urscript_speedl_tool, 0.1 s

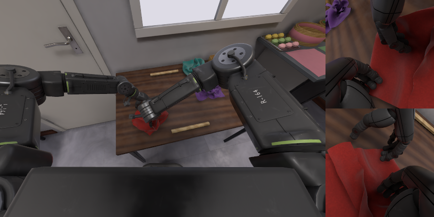R -59 545 262, -2 97 -22, 6 22 97, 60, tips 13 3 105, 17 76 105, 3 75 105, -10 76 102, -23 77 91. L -119 554 357, -17 98 -6, -95 -18 -27, 60, tips 13 -3 105, 18 -76 106, 4 -76 105, -11 -76 102, -23 -77 91. Base. Head 0 58. Camera 1337, 0 85 53, 100 0 0

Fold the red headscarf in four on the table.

speedl(in_tool([0.000, 0.000, 0.000, 0.00, 0.00, 0.00]), a=5) # right
rq_move(64) # right
set_thumb([0.000, 0.000, 0.000]) # right
set_index([0.000, 0.000, 0.000]) # right
set_middle([0.000, 0.000, 0.000]) # right
set_ring([0.000, 0.000, 0.000]) # right
set_little([0.000, 0.000, 0.000]) # right
speedl(in_tool([-0.002, 0.001, 0.014, 0.00, 0.00, 0.00]), a=5) # left
rq_move(64) # left
set_thumb([0.000, 0.000, 0.000]) # left
set_index([0.000, 0.000, 0.000]) # left
set_middle([0.000, 0.000, 0.000]) # left
set_ring([0.000, 0.000, 0.000]) # left
set_little([0.000, 0.000, 0.000]) # left
set_base([0.000, 0.000, 0.00])
set_head([0.00, 0.00])
